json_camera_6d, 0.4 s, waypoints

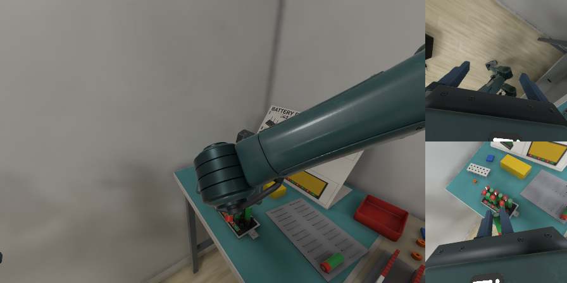R 46 116 380, 16 37 92, 97 10 -21, 17. L -428 223 246, 0 91 42, 69 -30 65, 110. Base. Head 14 25. Camera 446, 0 -91 -42
{"right": {"position": [0.046, 0.116, 0.380], "rotation": [0.173, -0.923, 0.343, 0.972, 0.104, -0.211], "gripper": 0.017}, "left": {"position": [-0.428, 0.223, 0.246], "rotation": [-0.719, -0.291, 0.631, 0.695, -0.299, 0.654], "gripper": 0.110}, "base": [0.000, 0.000, 0.000], "head": [0.245, 0.433]}

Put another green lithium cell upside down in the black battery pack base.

{"right": {"position": [0.058, 0.097, 0.426], "rotation": [0.089, -0.993, -0.077, 0.972, 0.104, -0.211], "gripper": 0.009}, "left": {"position": [-0.428, 0.223, 0.246], "rotation": [-0.719, -0.291, 0.631, 0.695, -0.299, 0.654], "gripper": 0.110}, "base": [0.000, 0.000, 0.000], "head": [0.245, 0.433]}
